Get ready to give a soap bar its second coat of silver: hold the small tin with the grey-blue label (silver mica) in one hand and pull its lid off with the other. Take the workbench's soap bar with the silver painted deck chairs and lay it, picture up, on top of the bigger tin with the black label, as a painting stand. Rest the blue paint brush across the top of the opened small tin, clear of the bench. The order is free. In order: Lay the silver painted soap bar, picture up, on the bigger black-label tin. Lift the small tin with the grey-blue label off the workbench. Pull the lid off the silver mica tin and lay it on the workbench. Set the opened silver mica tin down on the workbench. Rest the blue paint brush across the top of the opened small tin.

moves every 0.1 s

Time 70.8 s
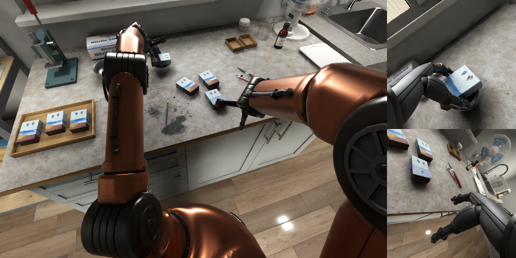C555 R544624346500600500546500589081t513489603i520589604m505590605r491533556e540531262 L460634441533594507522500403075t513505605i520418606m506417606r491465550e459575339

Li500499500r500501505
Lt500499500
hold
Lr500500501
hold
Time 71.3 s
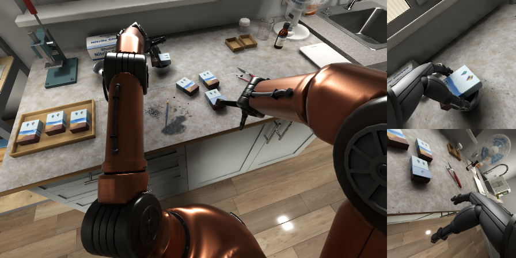C555 R544624346500600500546500589081t513489603i520589604m505590605r491533556e540531262 L460634441533594507522500402076t513505605i520417605m506416606r491466555e459575339

R500499499501500501500t500505501i500494501m500495500 L500498500t500502500i500499500m500499500
R500496498503499506500 L500488500
R500493496506497513500m500495500 L498477500500499500500t500501500
R501489493510496520500t500506501i500498500m500498500 L488470504501493496500
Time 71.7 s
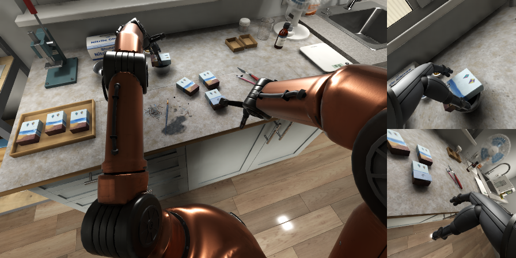C555 R543622345490599504544501590077t513494604i520583605m505585605r491533556e544529259 L459629442533594508523500403079t513506604i520416605m506415606r491466555e460574338

R501488491511495525500t500501500i501500500m500498500 L475471508503486492500t500501500i500498500m500498500
R499488492511494527500 L465482511504481490500
R500487493512494527500t500499500i500501500 L461493512505478489500i500499500
R501487493511495527500e546507487 L460500513507477489500
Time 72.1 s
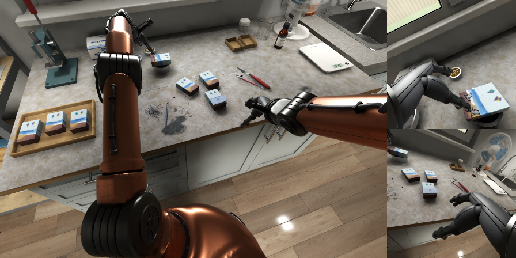C555 R542617343453587518537500593075t513496604i520583605m505583605r491533556e562529252 L446621447542588522547500412081t513507604i520413605m506414606r491466555e455576339

R500487492510495528500e536509492 L458501513508477489500
R497489491509494528500 L460503513509478490500
R498489493509494528500 L463508512509479491500
R499490493509494529500 L472520509507484493500
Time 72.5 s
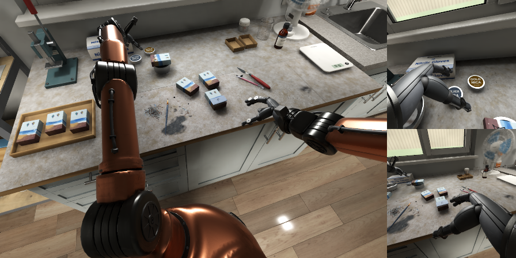C555 R541610340422557524529500596075t513496605i520583605m505583605r491533556e575533250 L429622453543577547573500432081t513507604i520414605m506414606r491466555e450582340

R499490493508495529500 L482531506504489496500
R498489494507495529500 L492532504
R497489494507494527500 L498526501501498500500
R498491495505495523500 L500515500
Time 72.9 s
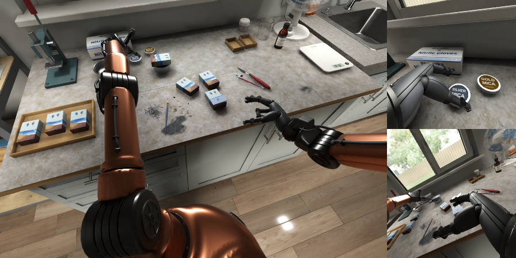C555 R539605337404517521521500598075t513496605i520583605m505583605r491533556e583539256 L424635455541573554580500440081t513507604i520414605m506414606r491466555e448591341

R499494496504497518500
R499496498502498510500
L500499499
hold
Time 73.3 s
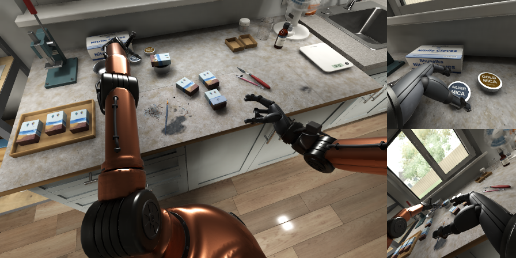C555 R539602336402500518518500598075t513496605i520583605m505583605r491533556e586543259 L424636455541573554580500440081t513507604i520414605m506414606r491466555e448591341

R499500499500500500500
L500501500t500498500i500503500m500503499
L500507501t500495501i500501500m500501500
L501514501500498500500t500495500i500502500m500503500
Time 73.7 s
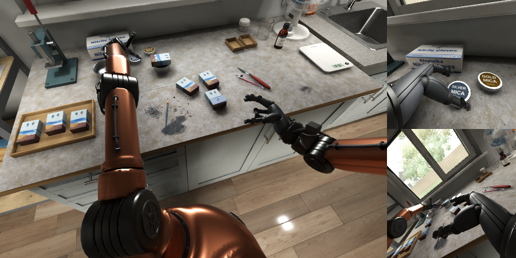C555 R538602336402500518518500598075t513496605i520583605m505583605r491533556e585543259 L424637455541573554580500440077t513505605i520416606m506416605r491466555e448592341

L501518501t500488500i500511500m500512500
L502516501500498500500
L500510501t500490500i500510500m500511500
Lt500504500i500499500m500512500
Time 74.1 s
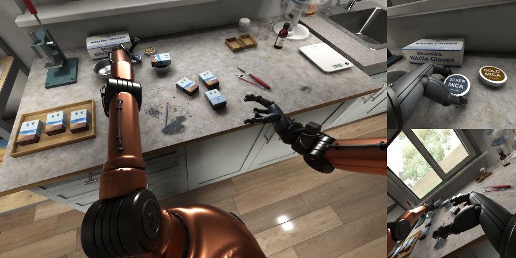C555 R538603336402500518518500598075t513496605i520583605m505583605r491533556e586543259 L425643456539573556582500442057t513495605i520425606m506427605r491466555e449597342

Lt500499500i500499500m500503500
Lt500493500i500501500m500499500
Lt500485500i500504500m499498500r500500498
Lt500485499i500505500m499501499
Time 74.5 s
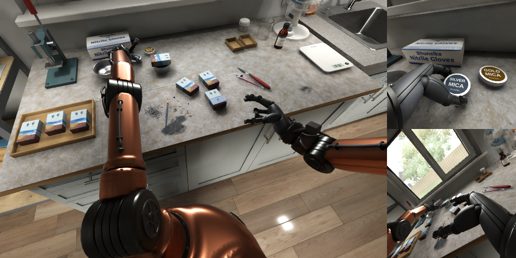C555 R538602336402500518518500598075t513496605i520583605m505583605r491533556e585543259 L425643456539573556582500442055t513494605i520425606m506428605r491466555e449598342

Lt500488499m499504499r500500497
R500500500 Li499507500m500506499
R500500500500500501500 L500499499r500500498
R498500500501499503500 L500488499r500500498
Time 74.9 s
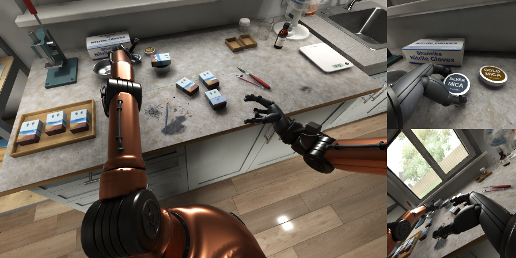C555 R538603336402499518518500598075t513496605i520583605m505583605r491533556e586543259 L425643455539573555582500442054t513493605i520425605m506429605r491466552e449597342

R495501501501497507500 L500473500r500500498
R492502501502495511500 L501457499
R490503502502494514500 L503450496500501500500i500506500r500499498
R489504502502494516500 L507452488500506500500e507453490
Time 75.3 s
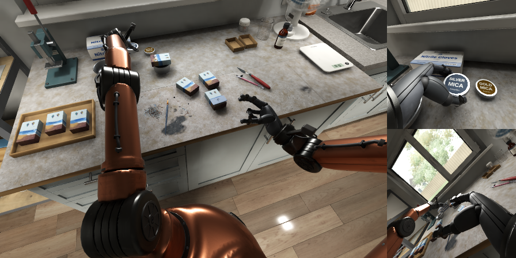C555 R535603336402482511511500599075t513496605i520583605m505583605r491533556e588550266 L426625454540573555581500441054t513493605i520425605m506429605r491466549e450587341

R489504502501493516500 L514461478500511500500
R488504502501493516500 L520470469500516500500m500504499r500499498
R487503502501493517500 L527477462500520500500
R487504502500493518500 L529482458499521500500
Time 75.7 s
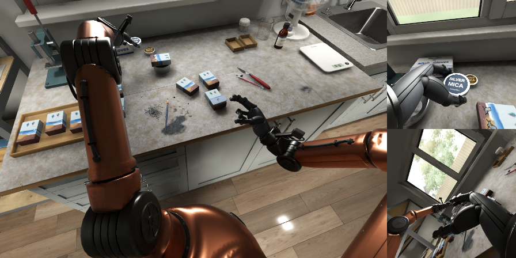C555 R530604337409458500500500600075t513496605i520583605m505583605r491533556e590561275 L436613440552573544564500423054t513493605i520425605m506429605r491465547e448562331

R486504503499492518500 L532483456499523500500
R486504503499492518500 L531484457500523500500
R486504502499492518500e493527520 L530484457500523500500
R486504502498492518500e493527518 L530484457499523500500
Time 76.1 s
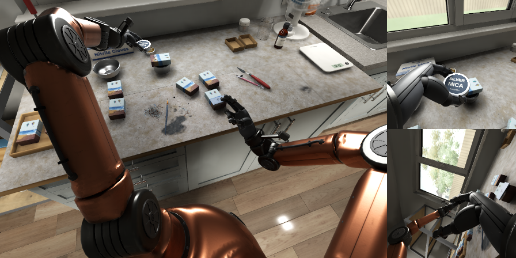C555 R524605338425435491488500599075t513496605i520583605m505583605r491533556e589574284 L450606421564573524535501406054t512493605i520425605m506429605r491465547e440547317

R485503502497492518500e493528516 L530485457499523500500
R486503502497493518500e492528515 L529485458499522500500
R485503502496493518500 L529485457499522500500
R485503501496492517500 L530484458499522500500
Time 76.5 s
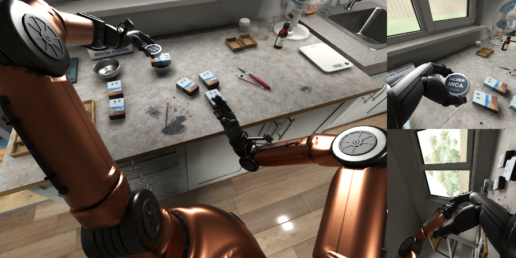C555 R519606339446417487477500597075t513496605i520583605m505583605r491533556e585586291 L463599402568574502503500400054t512493605i520425605m506429605r491465547e439539306

R486503501495492517500 L530485458499522500500
R485503501494492517500 L531485458499523499500
R485503502494493517500 L531484458499523499500
R485503501494493517500 L530484458500522500500
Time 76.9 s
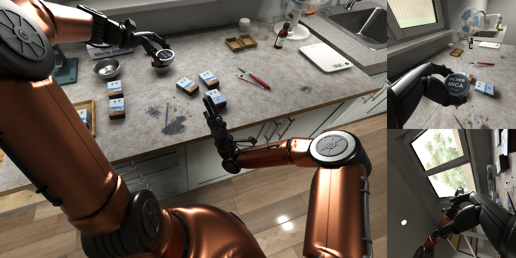C555 R513607340471405490466500594075t513496605i520583605m505583605r491533556e580597295 L476592383565573480470500405054t512493605i520425605m506429605r491465547e440534298

R486502501494492517500e491528505 L531484458500522500500
R486501501493492516500e495529502 L532484457499522500500
R486499501492493515500 L532484458499522500500
R489493500494494512500 L532486458500521500500
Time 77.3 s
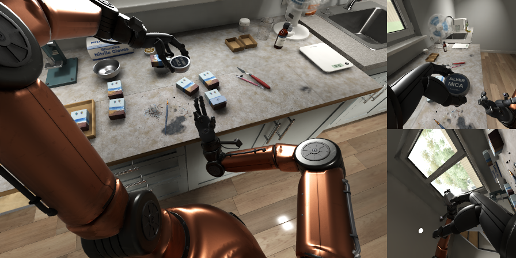C555 R508607340495400498456500590075t513496605i520583605m505583605r491533556e576608297 L490586364555573460441500419054t512493605i520425605m506429605r491465547e441530292

R492485499496496508500 L531490458500519500500
R496481499498498504500 L530497459499515500500
R499482500 L528505463499509500500t502489499i499506500m500504500r500499500
R500488500 L523511469500504500500
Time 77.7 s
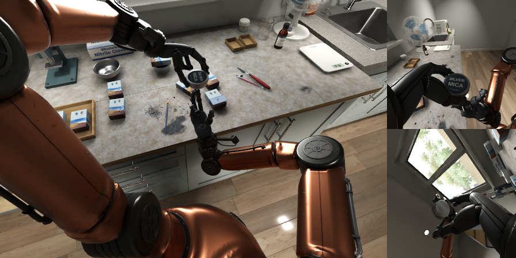C555 R507600341500400500453500588075t513496605i520583605m505583605r491533556e576606297 L502586347546573450427499431054t513493604i520425605m506428605r491464547e443528286

R500494500 L518512474
L511509483
L505504493
hold
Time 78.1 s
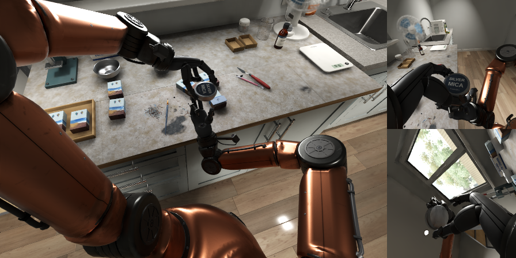C555 R507599341500400500453500588075t513496605i520583605m505583605r491533556e576605297 L506589341546573450427500432054t514493604i520425605m506428605r491464547e443527282

hold
hold
R501494499t500502500i500498500m500498500
R502488499t500503500
R502485499t500510501i500495501m500495500r500501498
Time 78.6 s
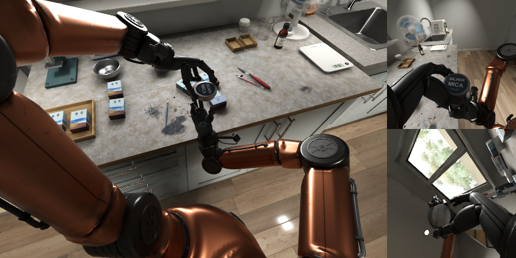C555 R507597340500400500453500588072t513497605i520582605m505582605r491533556e577603297 L506589341546573450427500432054t514493604i520425605m506428605r491464547e443527282

R502486500499500499500t500509500i500490500m500490500r500501500 Lt500489500
R501491500t500510500i500489500m500488500
R500496499500500500500t500508499i500491499m500488500r500500501
Rt500508500i500490500m500488500
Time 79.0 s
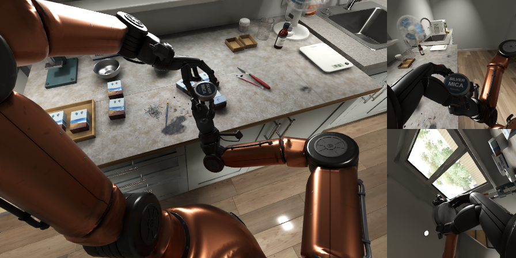C555 R508593340499400501453501588050t513508605i520571605m505571605r491534556e578600296 L506589341546573450427500432054t513493605i520425605m506429605r491464547e443527282

Rt500499500i500499500m500499500
Rt500507500i500498500m500496499r500500498
Rt500516498i499495499m500493498
Rt501520497i499492499m500491498r500500497 Lt498489499i500506500
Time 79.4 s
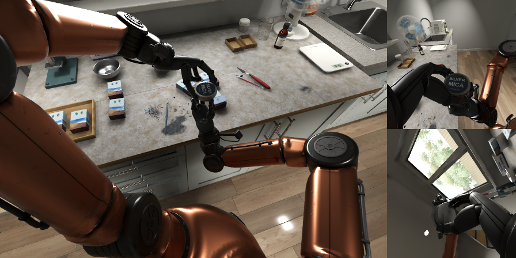C555 R507593340499400501453501588048t513509605i520570605m505570606r491534554e578600296 L506589341546573450427500432054t514493605i520425605m506429605r491464547e443527282

Ri499491499m500490497
Rt501515498m500489498
Rt500504500i500497500m500496500r500500501
Rt500498500i500501500m500501500
Rt500496500i500504500m500503500
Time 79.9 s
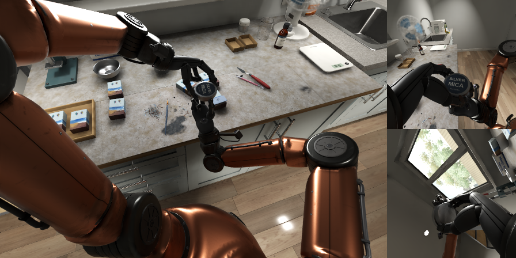C555 R508593340499400501453501588049t512509605i520571605m505571606r491534553e578600296 L506589341546573450427500432054t513493605i520426605m506429605r491464547e443527282

Rt500495500i500504500m500505500
hold
R500500500
Rm499500500 Lt502489500
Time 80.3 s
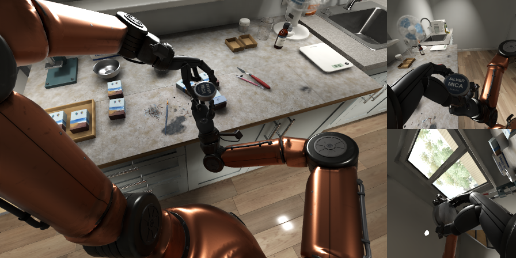C555 R508593340499400501453501588058t512505605i520574605m505576605r491534554e578600296 L506589341546573450427500432054t511493604i520426605m506429605r491464547e443527282

Rm500499500
R500499500r500500501
R500498500t500505500i500494500m500494500r500500502
Rt500511500i500488500m500488500
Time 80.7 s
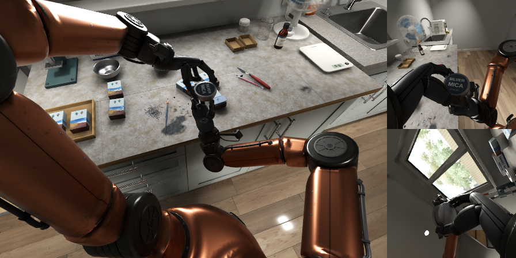C555 R508593340499400501453501588056t512505605i520574605m505574606r491534555e578600296 L506589341546573450427500432054t512493605i520426605m506429605r491464547e443527282

Rt500511500i500488500m500488500
Rt501503500i499500500m500500499
Rt501507500i499500500m500500499r500500498
Rt501511499i499496499m500496498
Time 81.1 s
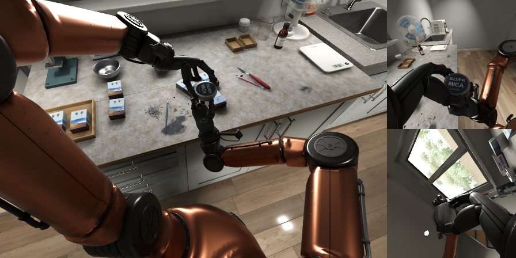C555 R508593340499400501453501588050t512508605i520570606m505571605r491534555e578600296 L506589341546573450427500432054t514493605i520425605m506429605r491464547e443527282

Ri500494499m500494499r500500497
Rt501511499i500493500m500493499
Rt501513499i500492500m500492499r500500498
Rt501514499i499491500m500491499r500500498
Rt501516498i499491499r500500498
Rt501517498i499491499m500490498r500500498
Rt501518497i499490499r500501498
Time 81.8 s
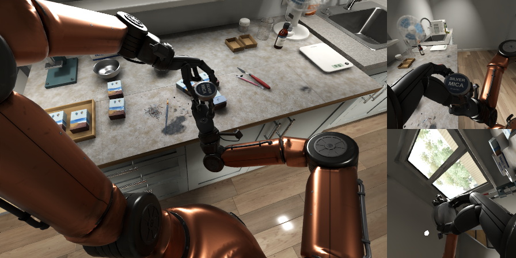C555 R508593340499400501453501588047t512509605i520569605m505570605r491534550e578600296 L506589341546573450427500432054t514493605i520425605m506429605r491464547e443527282

R500498499t501519497m500489498r500501498
Rt502520497i499489499r500501498
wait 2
Lt499494500i500503500m500502500
Lt499500500i500500501m500501500
Rt501520497m500488498r500501499 Lt500502500i500498500m500498500
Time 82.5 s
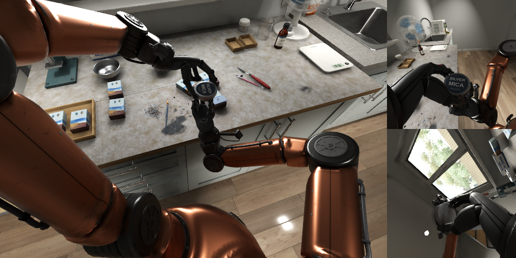C555 R508592340499400501453501588047t512510605i520569605m505570606r491535548e578600296 L506589341546573450427500432055t514494605i521425605m506429605r491464547e443527282

Lt500504500i500496500m500495500
Lt500510500i500490499m500487500r500501502
Lt499510500i500493500m500489500r500502505
Lt499506500r500502506
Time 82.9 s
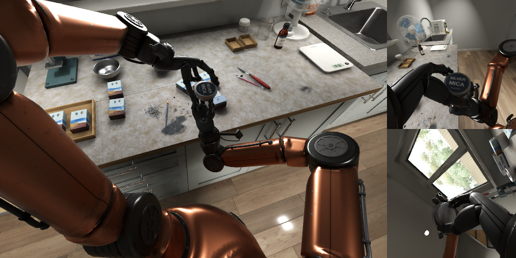C555 R508592340499400500453501588047t512510605i520569605m505570606r491536547e578600296 L506589341546573450427500432074t513503605i521416605m506418605r491465549e443527282

Lm499498500r500501505
L500499499502500502500i499501500r500500503
L501498499507500506500r500500502
L502496498511500510500
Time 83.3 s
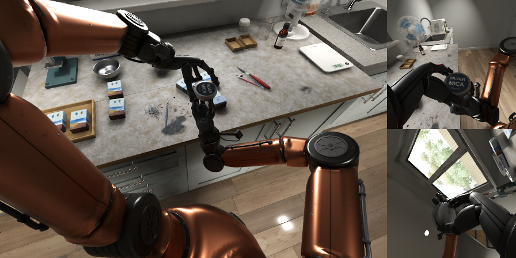C555 R508592340499400501453501588047t512510605i520569606m505570606r491536547e578600296 L506589341543577454427500432076t513505605i520417605m505416605r491466554e443526280

L502496497514500514500
L502496497517500516500r500500501
L502496497518500517500
L503496497518500517500
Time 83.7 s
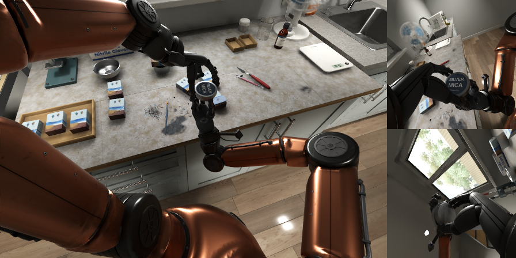C555 R508592340499400500453501588047t512510605i520569606m505570606r491536547e578600296 L506588341524594474427499432076t513505605i520417605m505416605r491466555e443525271

Rt503521497m500488497 L503496497517500516500
L502496498516500514500
R500499500500500501500 L502497498513500512500
L501498498508500508500
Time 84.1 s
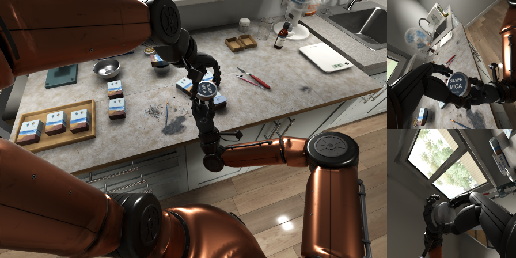C555 R508592340500400500453500588047t513510605i520569606m505570606r491536547e578600296 L507587341503600497427500432076t513505605i520417605m505416605r491466556e444524264

R500500500
L500500500501501501500
hold
L500500500500500500500
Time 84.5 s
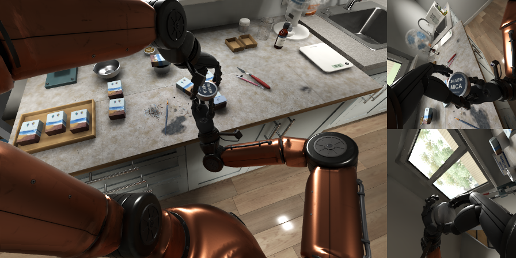C555 R508592340500400501453500588047t513510605i520569605m505570606r491536547e578600296 L507587341500600500427500432076t513505605i520417605m505416605r491466556e444524264

Rt502535491i498482497m499482495r500500501
Rt505548480i498474494m499474491
Rt505549479i498474493m499474490 Lt500496499i500506500m500506500
Rt506550477i498472492m500472489 L500500500t500490499i500512500m500512500
Ri497471492m500471489 Lt500490499i500512500m500512500
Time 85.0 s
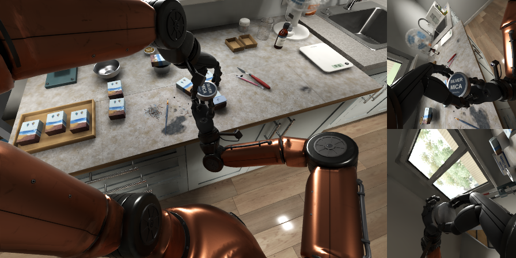C555 R508592340500400501453500588046t512511605i521568605m505570606r491536548e578600296 L507587341500600500427500432065t513500605i520423605m505422605r491466556e444524264

Rt507550476r500500499 Lt500490500i500511500m500512500
Rt508548478i496472492 Lt500488500i500498500m500509500
Rt508542484i496476494m498476492 Lt501478498i499509499m500508498r500500499
Rt509546480i496473493m498473490 Lt504458489i498521497m500518495r500500497
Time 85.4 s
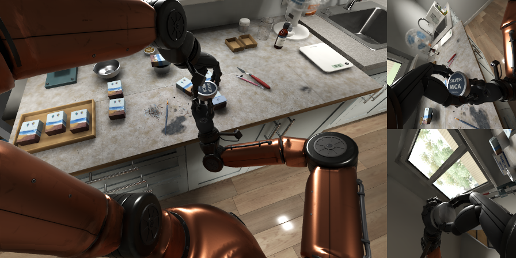C555 R508592340500400500453500588045t510512604i522568605m506569606r491536547e578600296 L507587341500600500427500432055t513494605i520426605m505428606r491466556e444524264

Rt507540485i496476494m498477492 Lt506446477i498532494m500527491
Rt507542484m500476492
Rt507547480i497473493m500474491 L500497500t506446475i497533493m500529490r500500498
Rt508551475i497470491m500472489 L500495500r500500498
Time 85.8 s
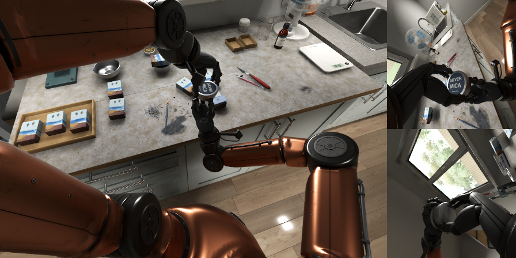C555 R508592340500400500453500589045t512511604i521568605m505569606r491536547e578600296 L507587341500600500427500432052t513491605i522427605m506429605r491466552e444524264

Rt509553473i496469491m499471488 L500494500r500500498
L500493499
L501491499r500500498
Rt506550475i497470491m501475490 L500492500t505449477i497532493m499528491
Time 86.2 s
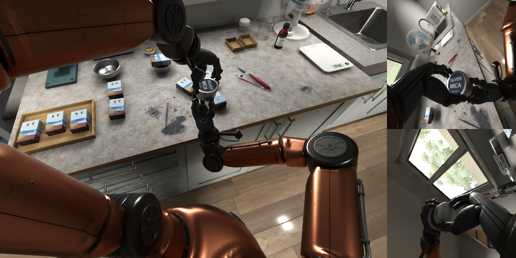C555 R508592340500400500453500588044t515511605i519569605m502566605r491536547e578600296 L507584341500600500427500432052t513491605i521427605m506428605r491466550e444524263

Rt503545482i499474494m502480494r500500499 L500493500t504455483i497528495m499524493r500499498
Rt501540486i499476495m502482495 L500494500t503459487i497525496m499521494r500499498
Rt500540486 L500496500t504459487
Lt504457485i496526496m499523494r500499498
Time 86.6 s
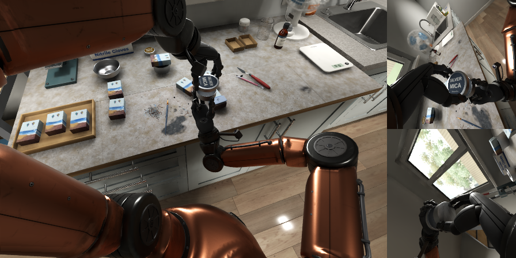C555 R508592340500400501453500588044t515511605i520569605m504567605r491536546e578600296 L507581341500600500427500432052t513492605i521427605m505428605r491465548e444524263

Lt505452481i496529494m500525492
Lt506448477i497532493m500528491
L500500499t506446475i498533492m500529490
hold
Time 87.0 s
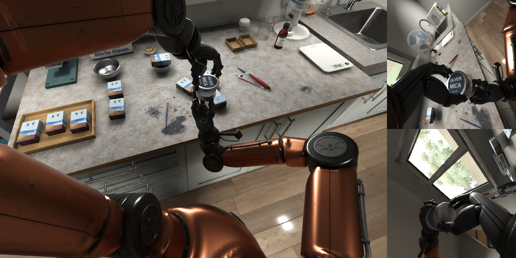C555 R508592340500400501453500588044t514511605i520569605m504567605r491536546e578600296 L507581341500600500427500432051t513492605i521427605m505429605r491464547e444524263

hold
Rt501540486m501481494r500500501 L500500499
hold
hold
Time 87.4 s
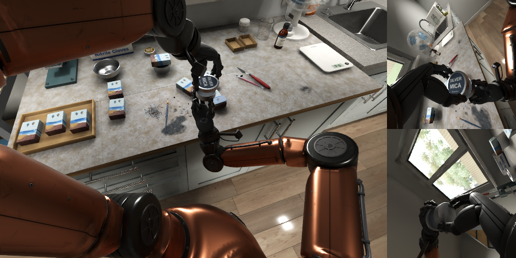C555 R508592340500400500453500588044t512511604i520569605m504567605r491536547e578600296 L507582341500600500427500432051t513492605i521427605m504429605r491464547e444524263

hold
Rt502533490i498481496m501484495 L496491504t505451480i496528495m501525492
Rt502527494i498484498m502487497 L490484510500499500500t504458486i497524496m501521494r500499500
Rt502522496i499487498m502489497 L479488522500497500500t503465491i497520498m501517496
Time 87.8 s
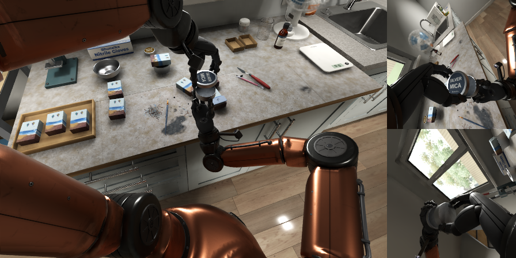C555 R508592340500400500453500588045t510511604i520568605m505568605r491536547e578600296 L505578343500600500427500432052t513492605i520427605m505429605r491464546e444524263

Rt502519497i499489499m501491498 L468499533500496500500t502473495i498515499m500513498
Rt502518498i498490499m500492499 L463512537500496500500t501481498i498511500m500509499
Rt502516498i498491499m500493499 L464522536500497500500
Rt502517498 L467529534500497500500i498513499
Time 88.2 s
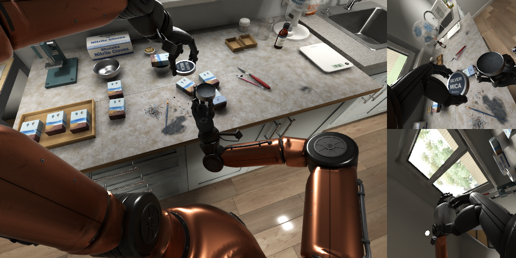C555 R508592340500400501453500588046t510509604i520568605m505568605r491536547e578600296 L490582357500600499431500428054t514494605i520427605m505429606r491463546e443525271

Rt503518498i498490499m501492498 L468532533500497500500
Rt503519498 L468533532500497501500t500480498i499512500
L468533532501496501500t500480498i499510500m501508499
Rt502518498 L468533532501496500500
